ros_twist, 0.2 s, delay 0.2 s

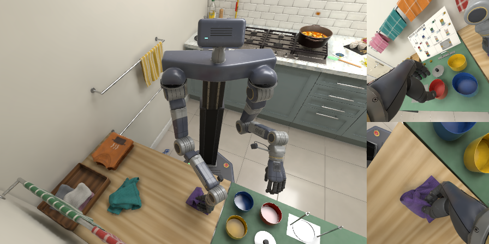R 458 -74 827, -27 -74 -62, 21 58 -79, 3, tips 16 34 126, 21 52 126, 4 51 126, -12 47 122, -28 49 109. L 429 253 1002, 18 -2 -98, -98 8 -18, 47, tips 15 -16 125, 21 -78 125, 4 -78 125, -13 -78 122, -28 -80 109. Base. Camera 819 -77 1899, -66 -9 -75, -7 100 -6

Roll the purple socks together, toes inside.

right_twist: {linear: {x: 0.002, y: 0.010, z: 0.008}, angular: {x: 0.09, y: -0.01, z: 0.00}}
right_gripper: {position: 0.025}
right_thumb: {thumb_x: -0.003, thumb_y: -0.109, thumb_z: 0.017}
right_index: {index_x: 0.002, index_y: 0.094, index_z: 0.010}
right_middle: {middle_x: -0.001, middle_y: 0.071, middle_z: 0.006}
right_ring: {ring_x: -0.001, ring_y: 0.074, ring_z: 0.000}
right_little: {little_x: -0.001, little_y: 0.067, little_z: 0.001}
left_twist: {linear: {x: 0.000, y: 0.000, z: 0.000}, angular: {x: 0.00, y: 0.00, z: 0.00}}
left_gripper: {position: 0.047}
left_thumb: {thumb_x: 0.000, thumb_y: 0.000, thumb_z: 0.000}
left_index: {index_x: 0.000, index_y: 0.000, index_z: 0.000}
left_middle: {middle_x: 0.000, middle_y: 0.000, middle_z: 0.000}
left_ring: {ring_x: 0.000, ring_y: 0.000, ring_z: 0.000}
left_little: {little_x: 0.000, little_y: 0.000, little_z: 0.000}
cmd_vel: {linear: {x: 0.000, y: 0.000}, angular: {z: 0.00}}
